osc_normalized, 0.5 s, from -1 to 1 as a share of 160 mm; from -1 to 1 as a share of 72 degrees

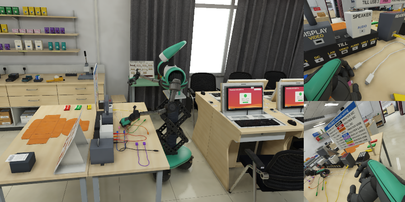R 400 -287 217, -13 90 -41, 99 14 0, 11, tips 17 28 107, 17 65 108, 6 43 74, -10 40 66, -21 39 59. L 513 327 2, -7 -51 -86, -99 12 1, 11, tips 17 -29 107, 17 -65 108, 7 -44 75, -10 -41 66, -22 -39 60. Base. Camera 592 2180 934, -16 -92 -35, -99 16 3

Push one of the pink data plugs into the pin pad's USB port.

[0.000, 0.000, 0.000, 0.000, 0.000, 0.000, 0.75, 0.000, 0.000, 0.000, 0.000, 0.000, 0.000, 0.000, 0.000, 0.000, 0.000, 0.000, 0.000, 0.000, 0.000, 0.000, 0.084, 0.110, -0.005, -0.004, 0.005, 0.125, 0.77, 0.000, 0.000, 0.000, 0.000, 0.000, 0.000, 0.000, 0.000, 0.000, 0.000, 0.000, 0.000, 0.000, 0.000, 0.000, 0.000, 0.000, 0.000]
